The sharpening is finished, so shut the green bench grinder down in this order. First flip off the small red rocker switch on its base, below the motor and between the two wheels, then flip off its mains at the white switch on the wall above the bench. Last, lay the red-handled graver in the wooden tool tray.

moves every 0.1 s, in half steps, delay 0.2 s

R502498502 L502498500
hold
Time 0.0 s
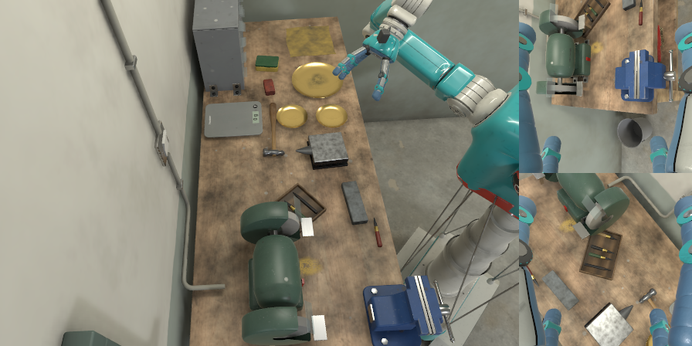C556 R549666422448566447463539584126t500427623i572500623m500572623r428500623e581685497 L622676300447565554576510564126t500573623i573500623m500427623r427500623e704690268

hold
hold
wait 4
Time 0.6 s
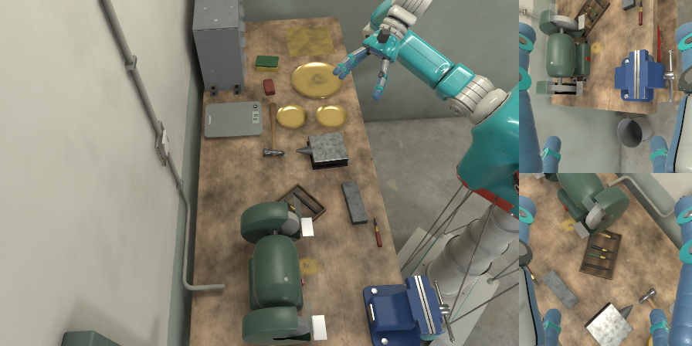C556 R550666422448566447463539584126t500427623i572500623m500572623r428500623e581685497 L622676300447565554576510564126t500573623i573500623m500427623r427500623e704690268

hold
hold
hold
hold
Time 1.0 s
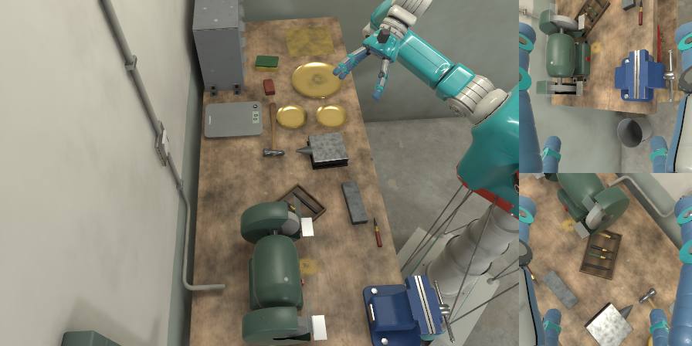C556 R550666422448566447463539584126t500427623i572500623m500572623r428500623e581685497 L622676300447565554576510564126t500573623i573500623m500427623r427500623e704690268

hold
hold
hold
hold
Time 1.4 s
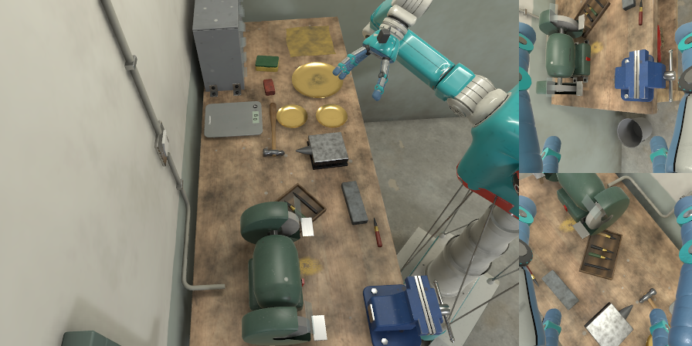C556 R550666422448566447463539584126t500427623i572500623m500572623r428500623e581685497 L622676300447565554576510564126t500573623i573500623m500427623r427500623e704690268

hold
hold
hold
hold
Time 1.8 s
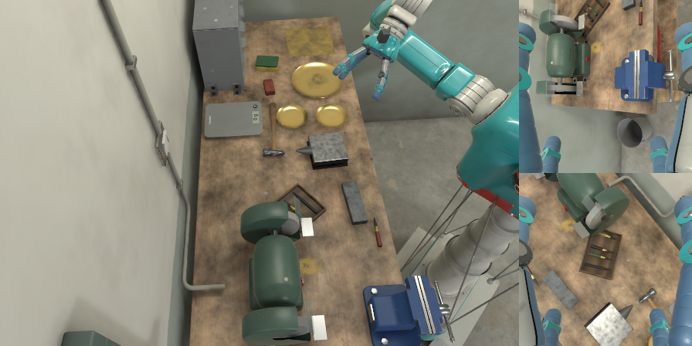C556 R550666422448566447463539584126t500427623i572500623m500572623r428500623e581685497 L622676300447565554576510564126t500573623i573500623m500427623r427500623e704690268

hold
hold
hold
hold
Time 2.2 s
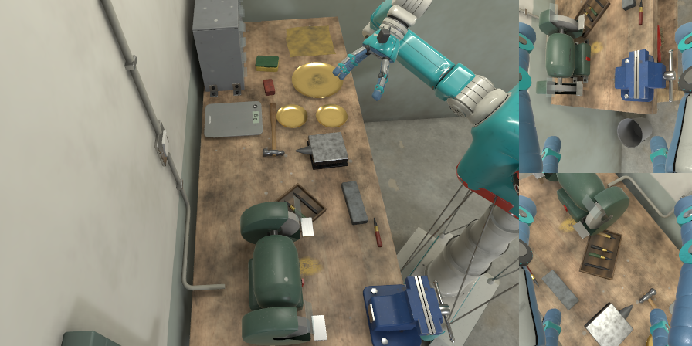C556 R550666422448566447463539584126t500427623i572500623m500572623r428500623e581685497 L622676300447565554576510564126t500573623i573500623m500427623r427500623e704690268

hold
hold
hold
hold
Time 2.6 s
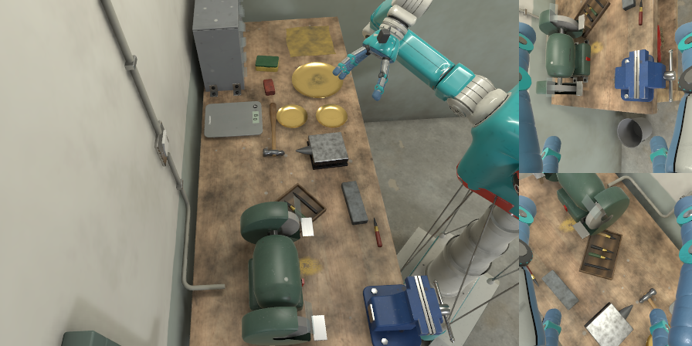C556 R550666422448566447463539584126t500427623i572500623m500572623r428500623e581685497 L622676300447565554576510564126t500573623i573500623m500427623r427500623e704690268

hold
hold
hold
hold
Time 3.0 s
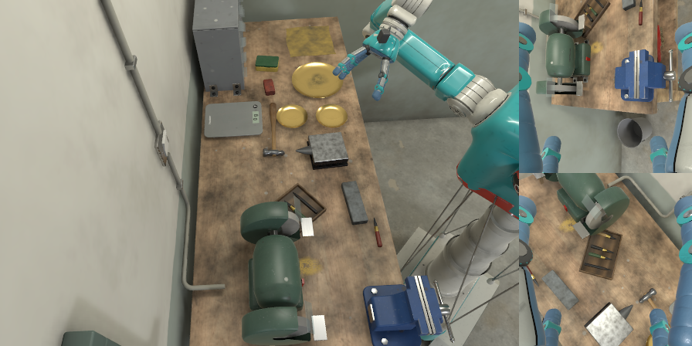C556 R550666422448566447463539584126t500427623i572500623m500572623r428500623e581685497 L622676300447565554576510564126t500573623i573500623m500427623r427500623e704690268

hold
hold
hold
hold
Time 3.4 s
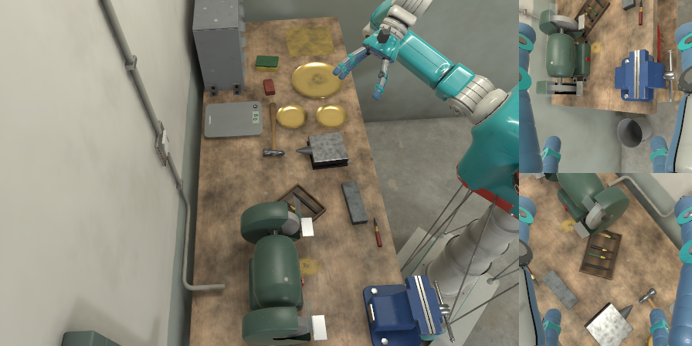C556 R550666422448566447463539584126t500427623i572500623m500572623r428500623e581685497 L622676300447565554576510564126t500573623i573500623m500427623r427500623e704690268

hold
hold
hold
hold
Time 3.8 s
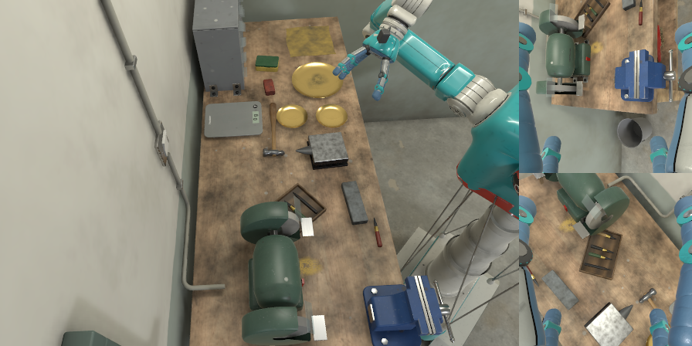C556 R550666422448566447463539584126t500427623i572500623m500572623r428500623e581685497 L622676300447565554576510564126t500573623i573500623m500427623r427500623e704690268

hold
L500496502
hold
hold
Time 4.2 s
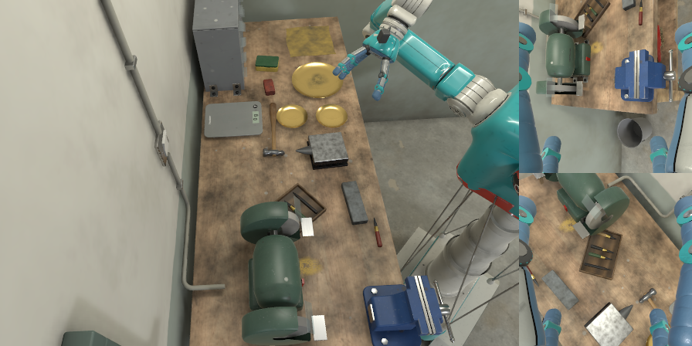C556 R550666422448566447463539584126t500427623i572500623m500572623r428500623e581685497 L622676300447565554576510564126t500573623i573500623m500427623r427500623e704690268

hold
hold
hold
hold
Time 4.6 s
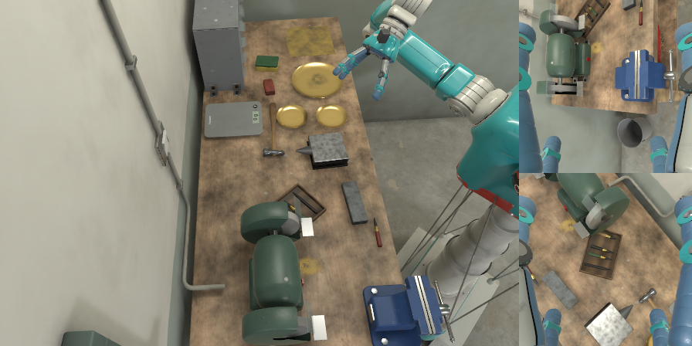C556 R550666422448566447463539584126t500427623i572500623m500572623r428500623e581685497 L622676300447565554576510564126t500573623i573500623m500427623r427500623e704689268

hold
hold
hold
hold
